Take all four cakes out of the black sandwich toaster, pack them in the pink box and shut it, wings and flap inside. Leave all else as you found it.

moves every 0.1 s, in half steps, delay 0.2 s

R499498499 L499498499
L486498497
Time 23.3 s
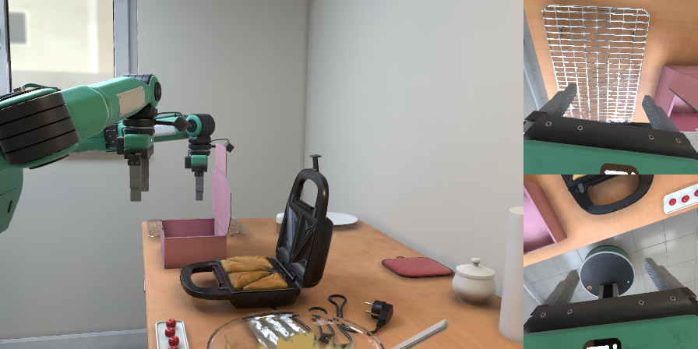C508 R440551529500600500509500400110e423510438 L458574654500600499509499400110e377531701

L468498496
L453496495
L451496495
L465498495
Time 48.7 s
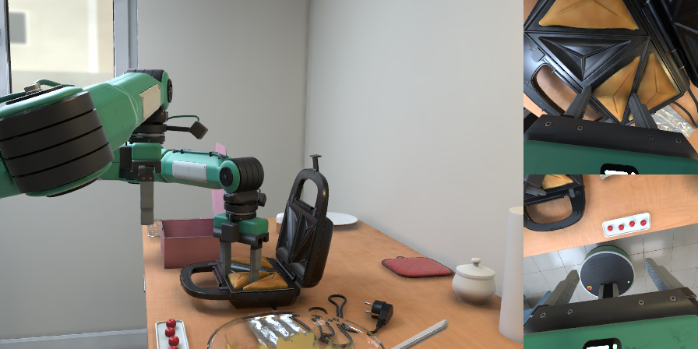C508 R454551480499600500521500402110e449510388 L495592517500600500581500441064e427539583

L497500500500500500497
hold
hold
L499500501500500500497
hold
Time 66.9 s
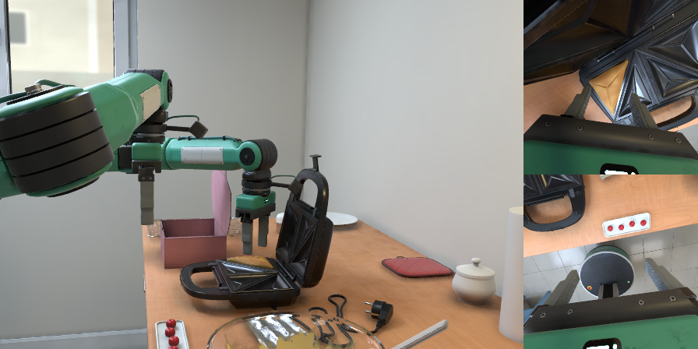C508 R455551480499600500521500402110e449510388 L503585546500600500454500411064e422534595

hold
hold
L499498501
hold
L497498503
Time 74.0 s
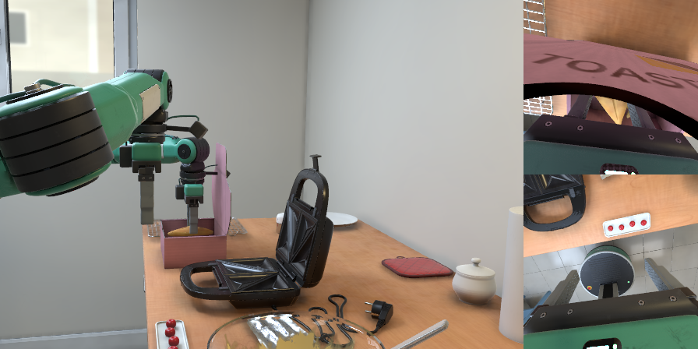C508 R454551480499600500521500402110e449510388 L459590603500600500523500403057e373537640

hold
hold
hold
R499498499500500500460 L500498500500500500507
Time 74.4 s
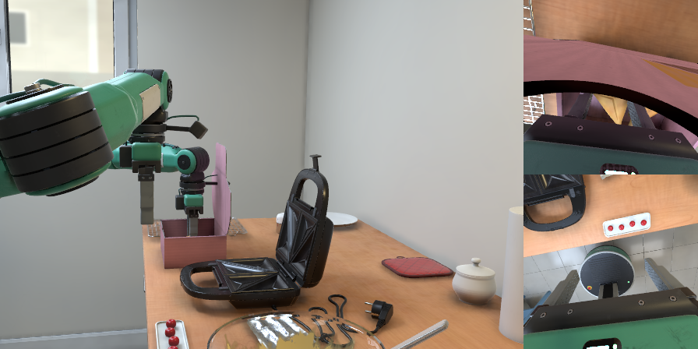C508 R454551480499600500521500402110e449510388 L459595603500600500523500403057e373540640

R499498499500500500460
R499500499500500500468
L497496497
hold
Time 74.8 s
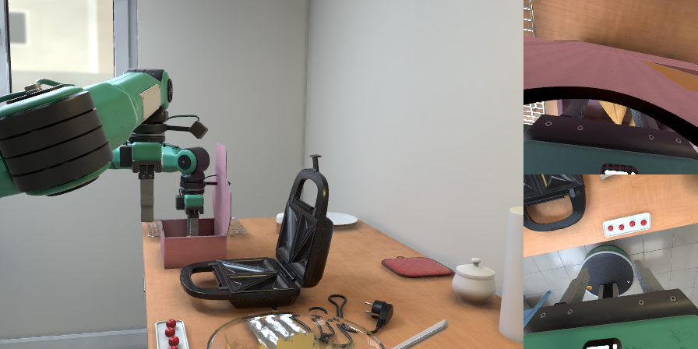C508 R454551480499600500521500402069e449510388 L459595603500600500523500403064e373540640

hold
R503498509501506501500 L499486499499504499500
R510498527506516506500 L500468500499512499500
R517498543507526510500 L499446504497520497500e497476503
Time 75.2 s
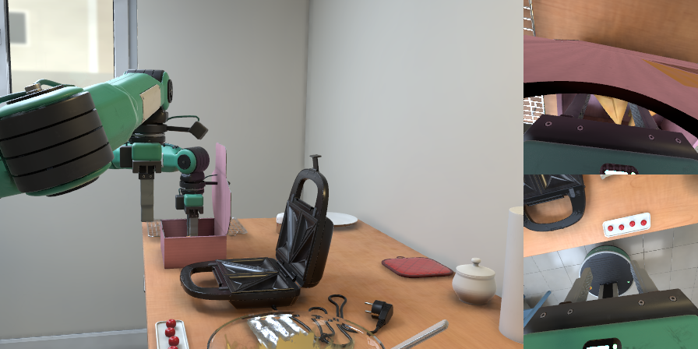C508 R454551480499600500521500402064e449510388 L459595603500600500523500403064e373540640

R521500552507532513500 L497430506496528496500
R524500558508534511500 L496424510497534494500
R522498560510536513500 L494428514497536494500
R524498558510536513500 L493434521497536494500
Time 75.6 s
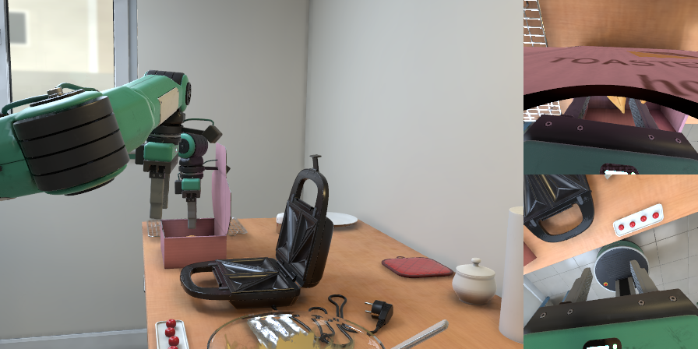C508 R459551490492600505501506400064e452511394 L459583604503600497506497400064e372536641

R525498557508534511500e512504541 L491440523497536494500
R524498558508534511500e511504540 L493444524497538494500
R524498558510534513500e511506543 L491448525496538496500
R525500557510534513500 L491452528496536496500
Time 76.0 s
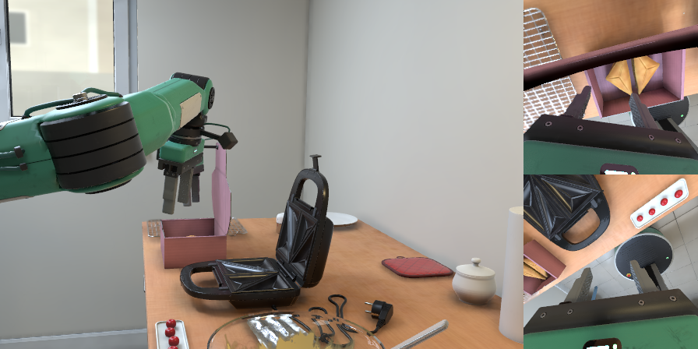C508 R464551503485598514474510404064e455512403 L458569609506600494478496403064e368532643

R526498558508536511500 L493454527497536494500
R525498560508536511500 L494458528497538494500
R525498560510534513500 L497460528497538494500
R525498557511534511500 L501464530497536494500
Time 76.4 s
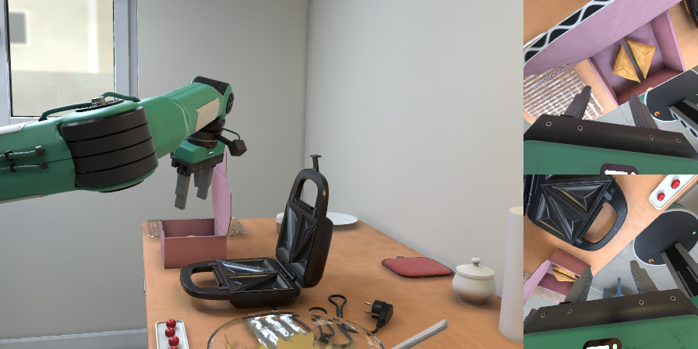C508 R470551516481595525449512415064e457513412 L457559615508599489452495412064e365530644

R526496558511536511500 L507466530496536493500
R526496558508534511500 L511470528496538493500
R526498558508534511500 L514474528497538494500
R526498558510534513500 L518478530497536494500e527488490
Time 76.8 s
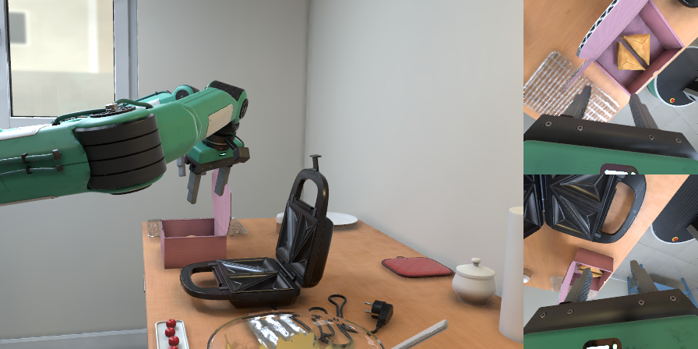C508 R476551530480591536428511432064e458515420 L458552622509598484429495429064e365528644

R528498557510536513500 L522480531497536494500e528486489
R528496557508536511500 L527484533497536494500
R526498558508536511500 L531488531497538494500
R525498554508532511500 L531492529497536494500
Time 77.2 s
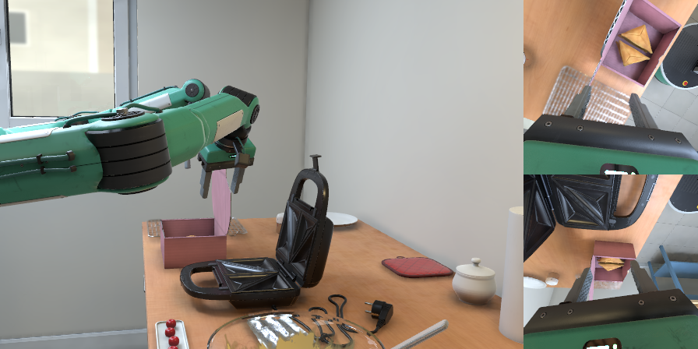C508 R481551541481587545413507450064e459517429 L462548629508598480414496448064e369526642

R524498547510528510500 L531492526497532494500
R515496533507520507500 L521494519499522496500
R506496514503510503500 L508496509500510497500
L500496500
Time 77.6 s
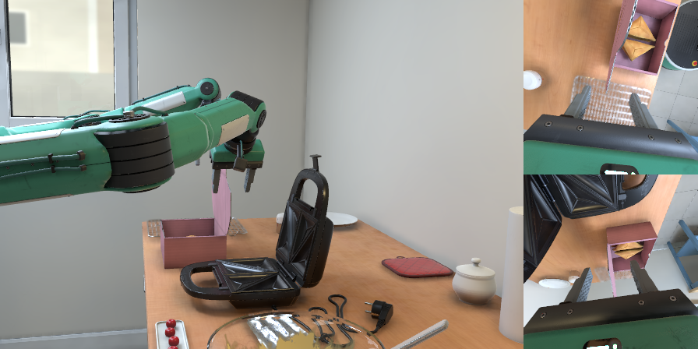C508 R487551554486582555403500475064e458518437 L469547636506596474403499475064e377525638

hold
hold
hold
R499498496
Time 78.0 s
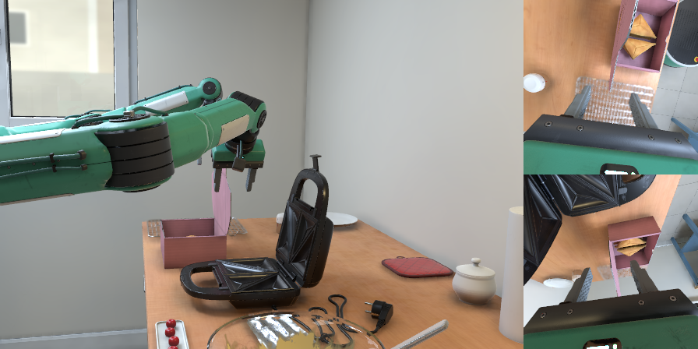C508 R488551555487582556403500477064e458518439 L470547637506596474403500477064e379524637

R497496494
hold
hold
R497498497
hold
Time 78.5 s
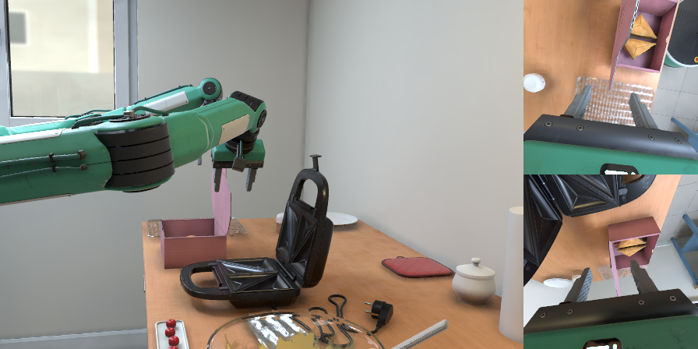C508 R488551555487582556403500477064e458518439 L470547637506596474403500477064e379524637

R499500499500500500460 L497500497500500500460
R496514507500500500460 L499510493500500500460
R493532518500500500460 L499524490500502500463
R491546528500500500481 L499536487
R491552534 L500538486
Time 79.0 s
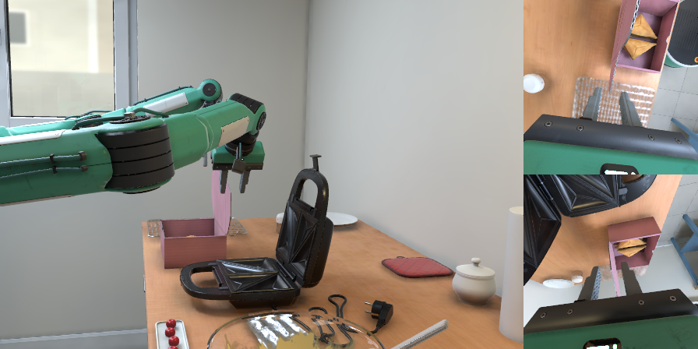C508 R487553556487582556403500477023e458518439 L470549636506596474403500477023e379525638

R491546528 L499534487
R491534520 L500524489
R496516510501500499500 L499512493
hold
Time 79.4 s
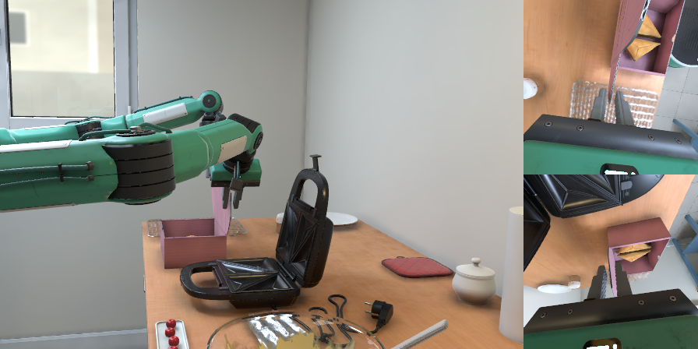C508 R486563563486582555403499477015e458524445 L470557634506596474402500478015e377529639

L497498497
hold
R497498497500500500495 L499498499501500499495
R499500499 L500500497
R497500500500500500497 L499500496500500500497
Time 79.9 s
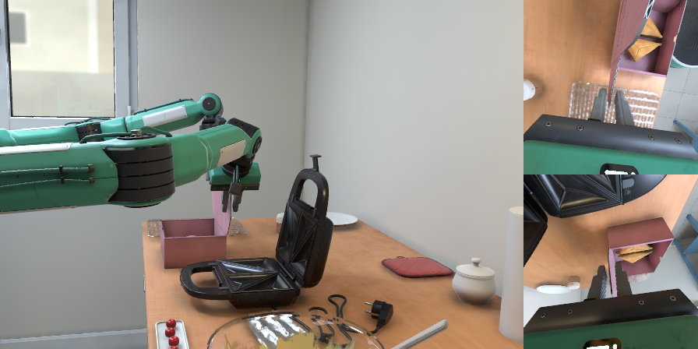C508 R486565564487582556403500477015e458525446 L470558634506596474402500478015e377530639

R497502500 L499502496
R497502500500500500497 L497502497500500500497
hold
hold
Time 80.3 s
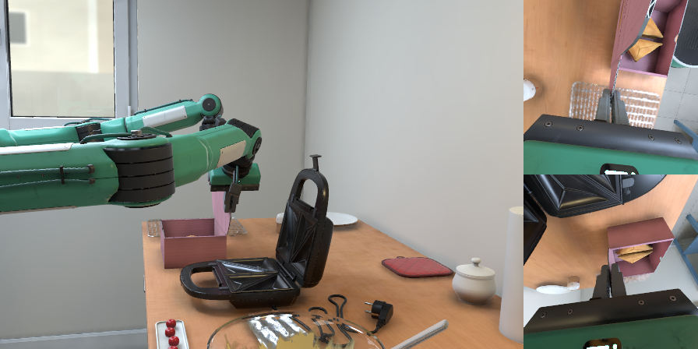C508 R485565564487582556403500477004e458525447 L470559634506596474402500478004e377530639

hold
R492500497500512500500e500488494 L493498496501486501500
R486500497500526500505 L487498493501474501505e484500507
R480500497500534500500 L483500491500468500500e477498511
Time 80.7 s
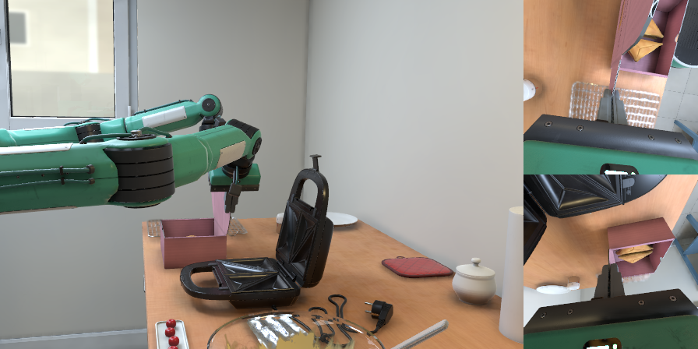C508 R485565564487582556402500478001e458525447 L470559633507596474403500477001e377530639

R480500497500536500500 L485498490500464500500
R480500500500538500500 L483500489501462501500
R482500501500538500500 L485500487501462501500
R482500501500536500500 L485500487500464500500
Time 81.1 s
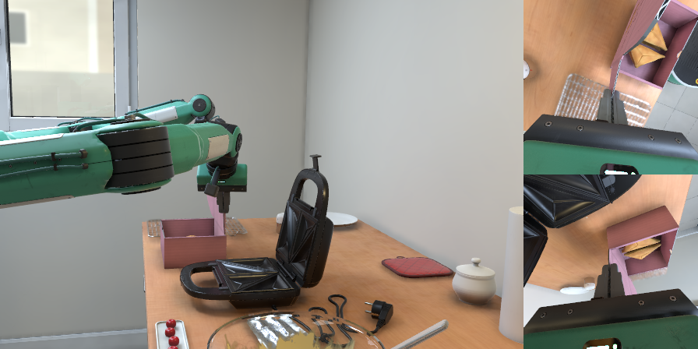C508 R482565564502582558400500503001e458519442 L467559632513596477412500453001e370530642

R483500503500536500500 L486500486500464500500
R482498504500538500500 L487500484500462500500
R483498506499538501500e483450531 L487500484500462500500
R482498507499538501500e481454538 L487498482500464500500
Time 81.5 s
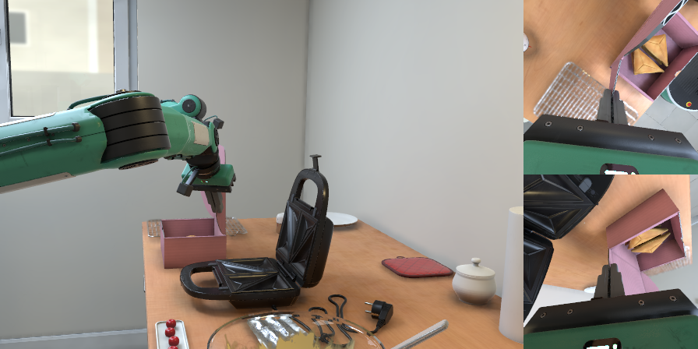C508 R478565565517581555405500530001e456510441 L464559630519596481428501431002e364531644

R483498508499538499500 L487500482500464500500
R483498508500538497500 L489500480500464500500
R483498508500536497500 L489500480500464500500
R483498511500536497500 L489500480500464497500
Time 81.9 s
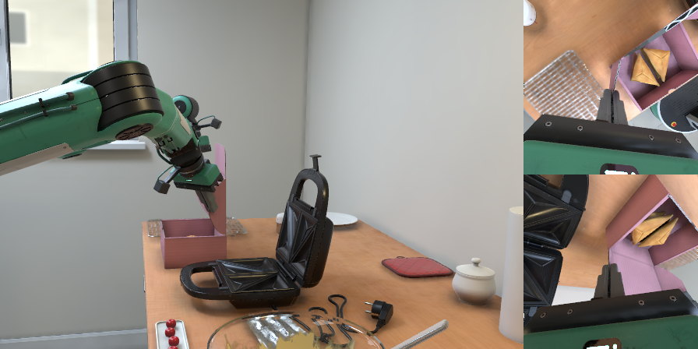C508 R475566566531581549415500553001e452500447 L462559628523596486447501415002e359531645

R483500511501536496500 L489502480500464494500
R483500511503536494500 L487502479500464494500
R483502511504536493500 L489502477500464492500
R484502513506536492500e468488559 L490504479499466490500
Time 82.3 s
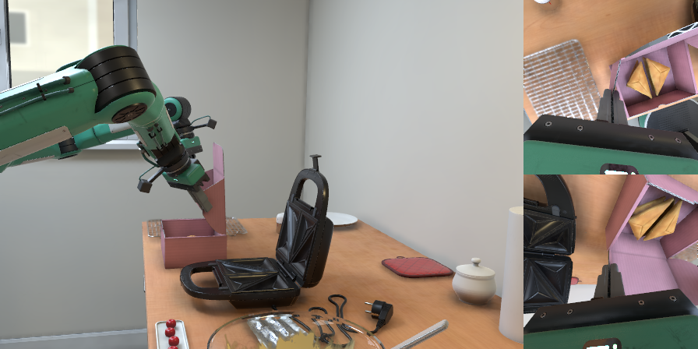C508 R472566569547580538435502576001e447494457 L459559623529596494476502403002e356531646

R483502514504534490500 L490504479500466489500
R483502514506534489500 L489506477499466487500
R484504513509534489500 L489506477499466487500
R484504513509534489500e480524554 L490506479497468486500
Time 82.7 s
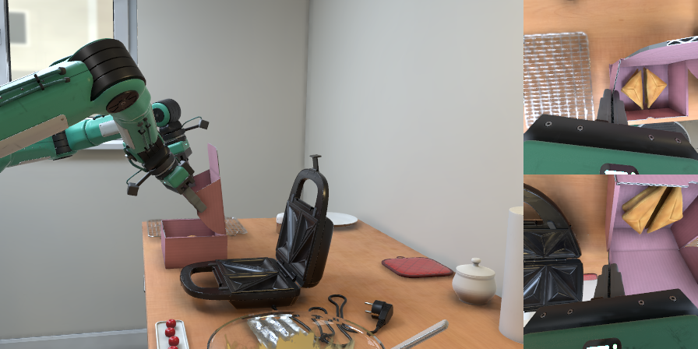C508 R468567571561575526458502591001e440490468 L457561620537593503503502400002e352532647

R484504513509532486500e490542549 L492508480496470484500
R484510510510526482500e494546542 L487512482499474479500
R484514507512518475500e494544537 L483516483502480473500
R483518500510508470500e500544528 L477522489506492469500
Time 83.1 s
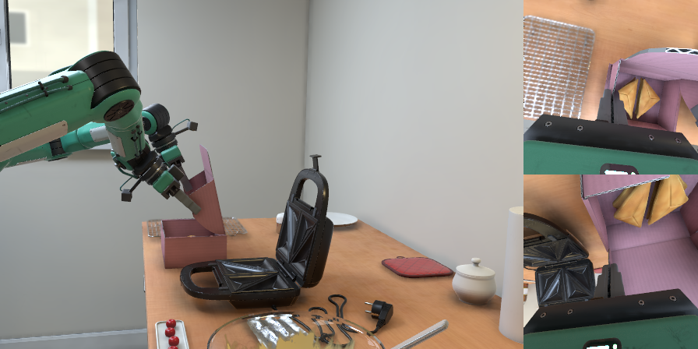C508 R465569574573567514482499598001e436494479 L455562616545588511527498404002e348533648

R482520496506498466500e503542520 L477526494509504466500
R483524491503492463500e504546518 L477528497512508466500
R486524491503492463500e503550520 L479528496513508468500
R490522493503494466500e506552514 L482528496513506470500
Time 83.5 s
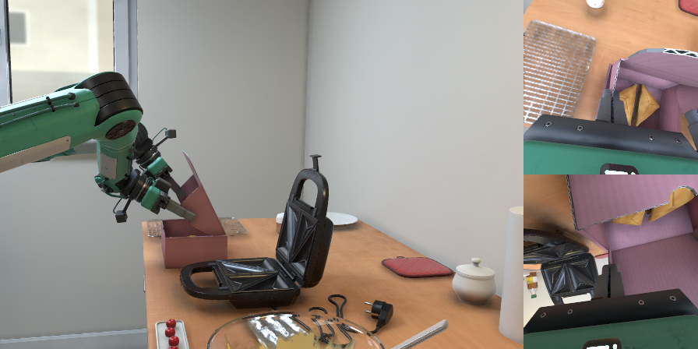C508 R462574574587548515485496599001e435503485 L451568614565574517530496405002e336535649

R492518494503494472500e507556513 L486524497510506476500
R494510497500496483500e504536507 L492514497506504486500
R496502499e500516506
hold
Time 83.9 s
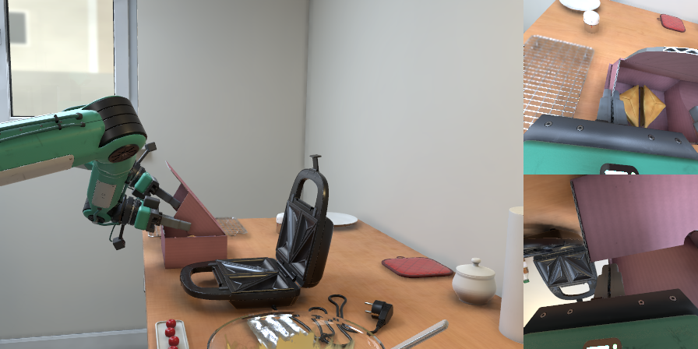C508 R460579573594527520480497598001e437513487 L448573614579558519525497403002e323535648

R499496499500500500500
L500498497501502501540
L500498497501502501540
L499496499501500501540
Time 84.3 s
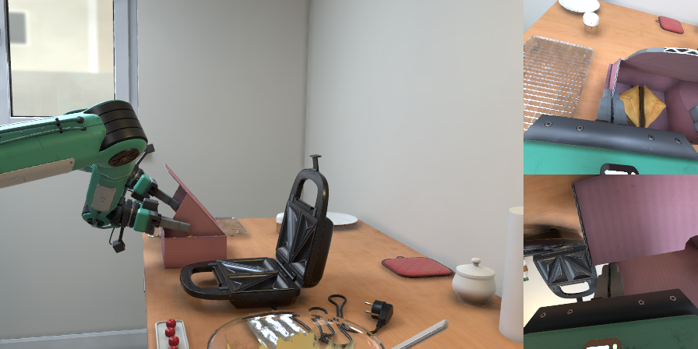C508 R460579573594526520480497598001e437515487 L448574614580557519525497403002e322535648

L499496499500498500530
L499496499500500500500
hold
L496494499
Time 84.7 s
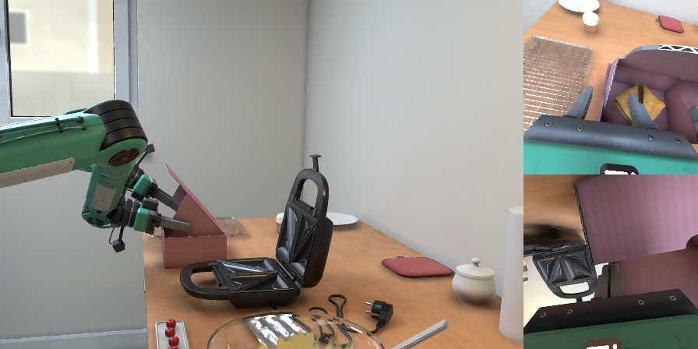C508 R460579573594526520479498598001e437515487 L448574614580557519525497403059e322535648

L483486494
L466472488
L448456481503504503500
L439444475507512507500
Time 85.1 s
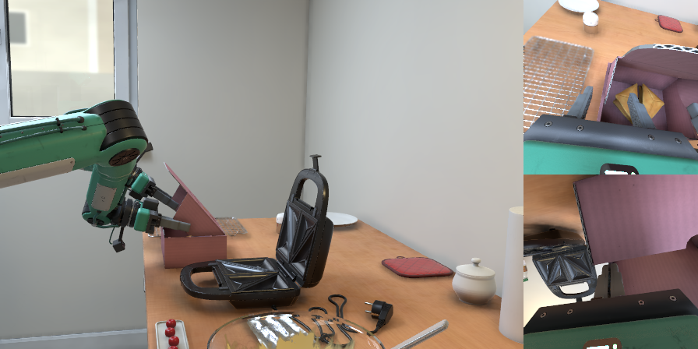C508 R460579573594527520479498598001e437515487 L445572613580557519525497403059e321534648

L448442473510522513500
L463446471511528517500
L478452474513530518500
L483456477515530519500
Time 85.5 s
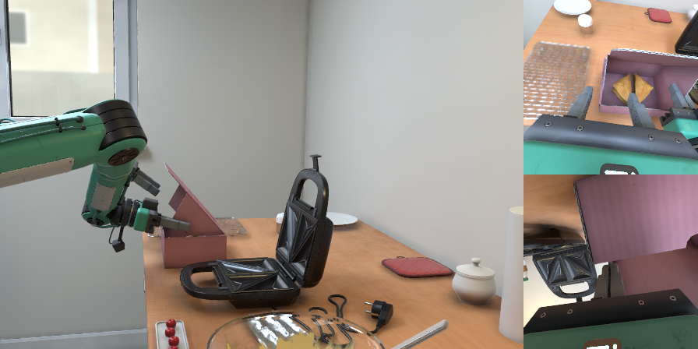C508 R460579573594526520479498598001e437514487 L434561609578562513514504401059e311531646

L486458477515532519500
L487458476514532520500
L493458476513530518500
L497460477514530517500
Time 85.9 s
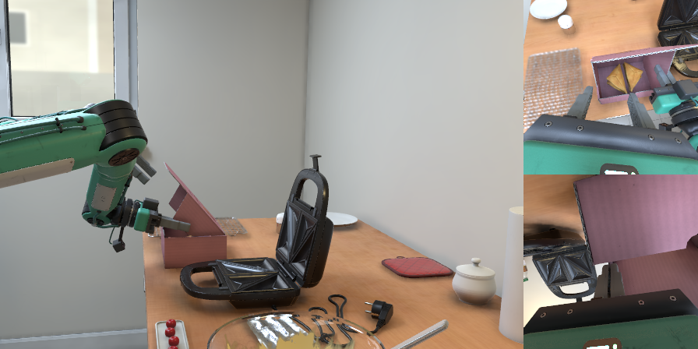C508 R460579573594527520479498598001e437515487 L431553605571570504492514401059e312531646

L500460480515530519500
L504460482515530519500
L511460483514530517500e568490503
L514462483514530517500e571486501
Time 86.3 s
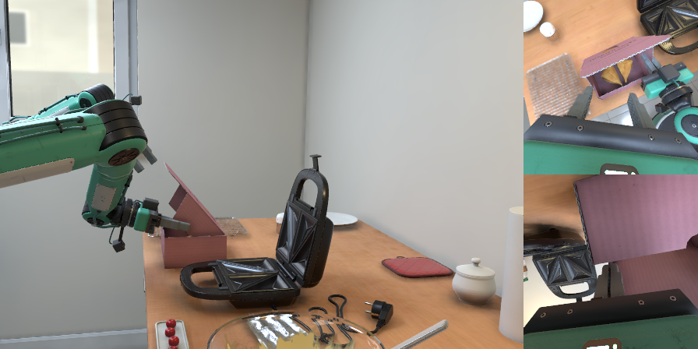C508 R460579573594527520479498598001e437515487 L430543600560580496465522409059e322531648

L519466485515530519500
L523472486515530519500
L527478490513530518500
L528486492513530518500
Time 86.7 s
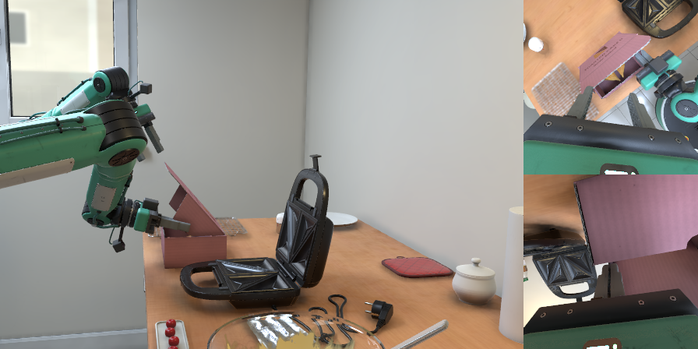C508 R460579573594527520479498598001e437515487 L434536597547588493442525422059e337529649

L531492495515530519500
L533498496515530519500
L534504497514530517500
L535510502514530517500
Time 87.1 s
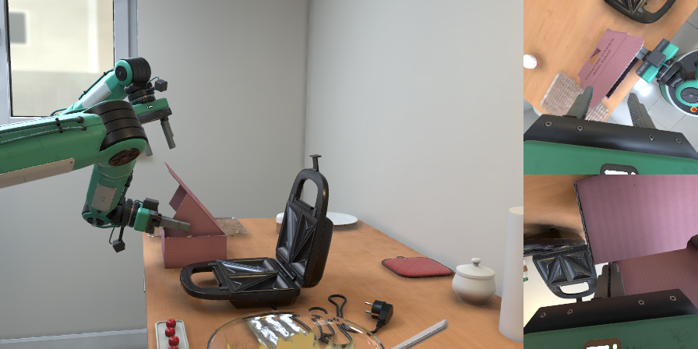C508 R460579573594527520479498598001e437515487 L441534596533594493423523441059e354526646

L537514503514530517500
L538514502514530517500e552482479
L538516502515530516500e543472481
L531514503514526514500e537468480
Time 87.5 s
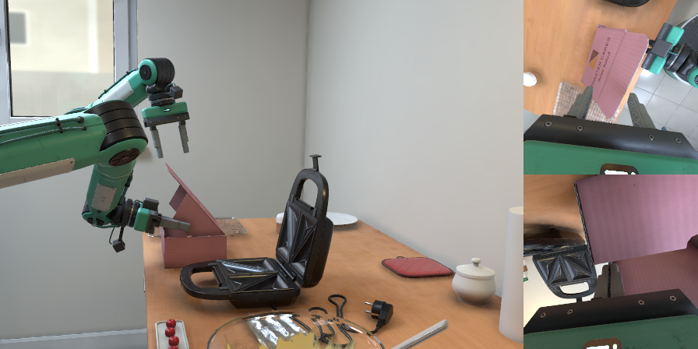C508 R460579573594527520480498598001e437515487 L449537596519598497409516462059e367525643

L517522500508516509500e516478490
L501532499e496498501
L489540497e486516508
L484544496e484522510
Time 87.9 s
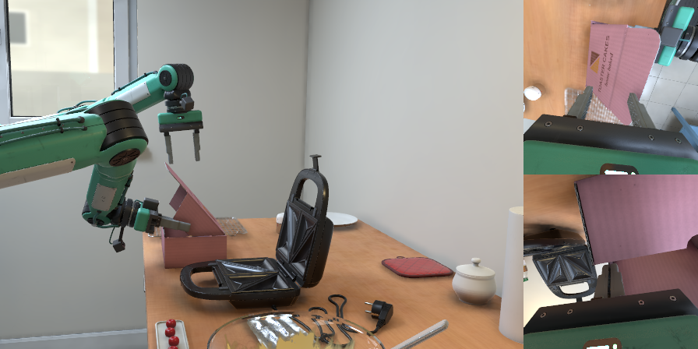C508 R460579573594527520480498598001e437514487 L455541597510599502403510478059e373519639

L480544494e482518510
L479546493500500497500
L484548493501500493500
L493546496503500489500
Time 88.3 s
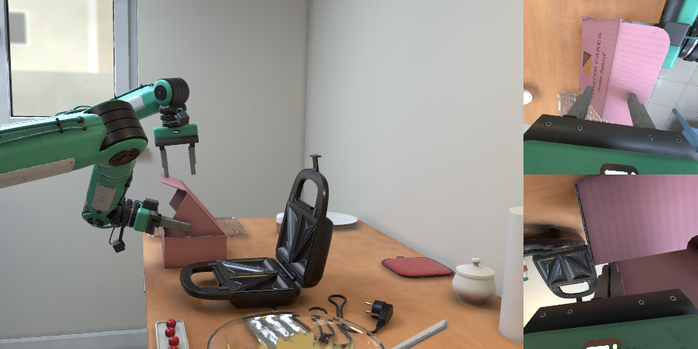C508 R460579573594526520480498598001e437515487 L451551597510599502403511478058e370522641

L507544499
L520538503501500501500
L524532504499500510500
L520522503497500511500
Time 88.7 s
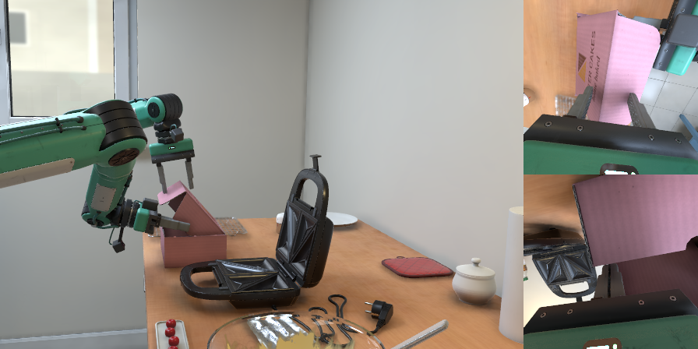C508 R460579573594526520479498598001e437515487 L451561597515599503404516478059e366526643

L511510500499500507500
L504500499500500503500
hold
hold
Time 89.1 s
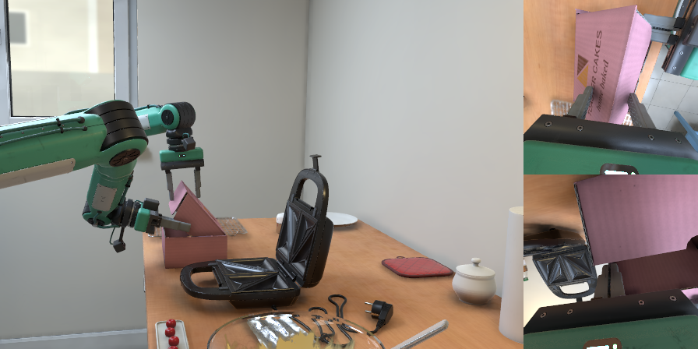C508 R460579573594527520480498598001e437515487 L455565597508600502403509478059e370528642

R499498499501500499515 L497498497501500499495
hold
L499498499500500500495
R497498497
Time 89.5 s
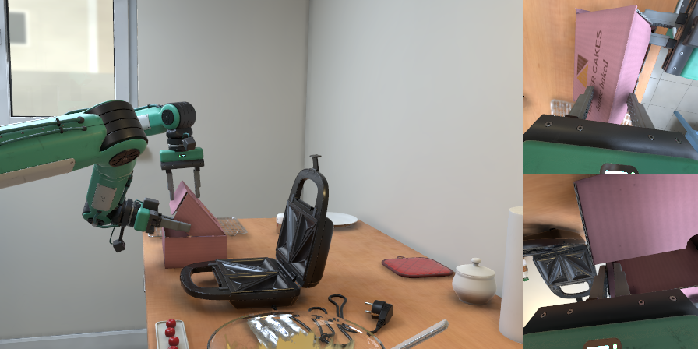C508 R460579573594527520480498598011e437515487 L455565597508600502403509478056e371528641

L499498499500500500495
hold
R496496499
R480492494
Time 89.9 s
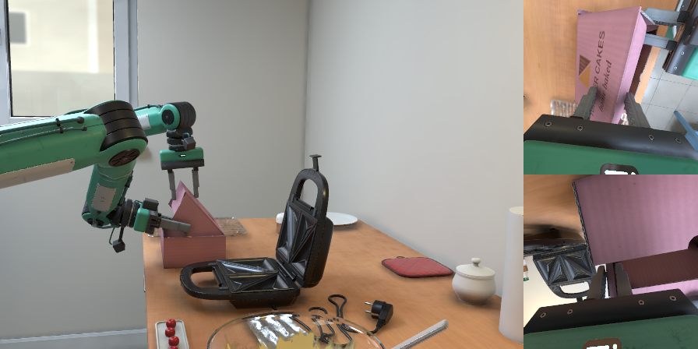C508 R460579573594526520480498598016e437515487 L455565597508600502403509478048e371528641

R459486487e500502500
R441478477500496500500
R435470463500490500500
R458460440500480500500 L496502496501500493500
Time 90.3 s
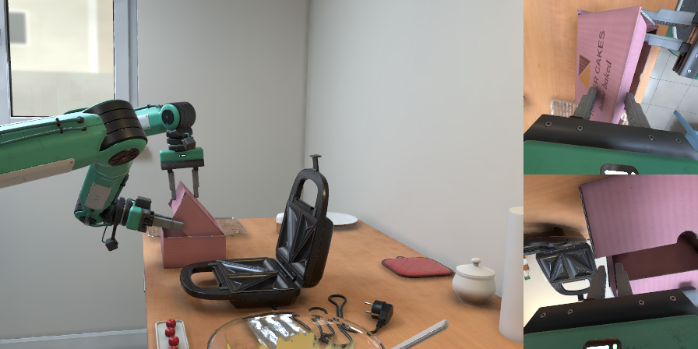C508 R454577571594526521479498598016e437514487 L455565597508600502403509478048e371528641

R486456421500472500500 L492510494503500486500
R502456417500470500500 L486518494504500479500
R505462425500472500500e529442404 L483524494507500473500
R505470442500478500500 L482530496507500468500
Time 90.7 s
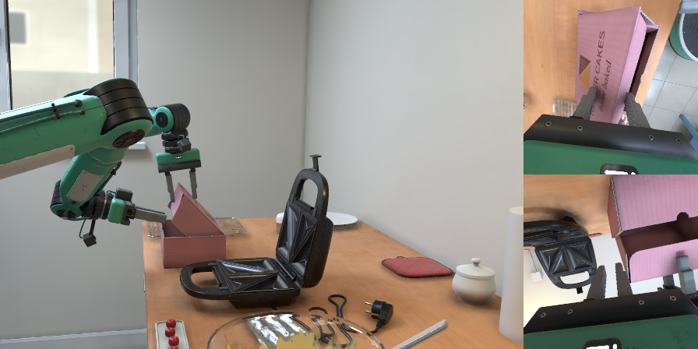C508 R447569558590526536464498593016e442505477 L454566597515599503404516478048e368528642

R503478458500486500500 L482534496507500465500
R500490477500492500500 L484534496509500466500
R500496492 L487530496507500470500
L486522494501500490500
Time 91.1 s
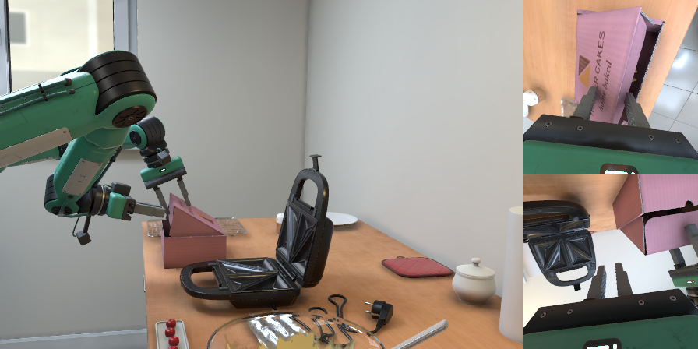C508 R448564547584526548451497587016e447496459 L451573596539592509411540479048e356532646

L486516494497500514500
L486514494494500528500e527492496
L486514494493500532500e534490495
R499498499 L487512496491500534500
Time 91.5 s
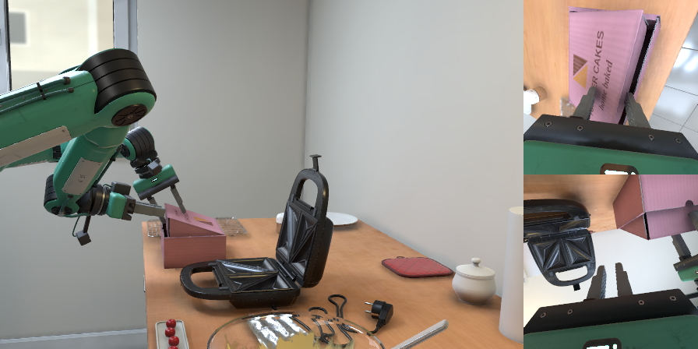C508 R448563547583526549450498587016e447495458 L448578596543590510413544480048e351534647

L487512496493500535500
L490510496493500535500
L492512494493500532500
L494514497494500525500
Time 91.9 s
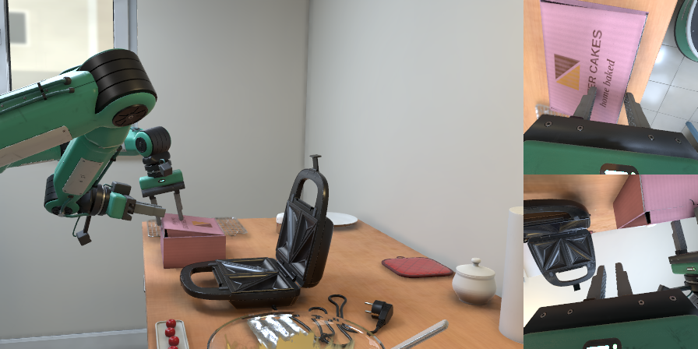C508 R448564547583526549450498587016e447495458 L445581595517599504404517478047e358533646

L496512499496500516500
L499510499499500507500
L499508499
hold
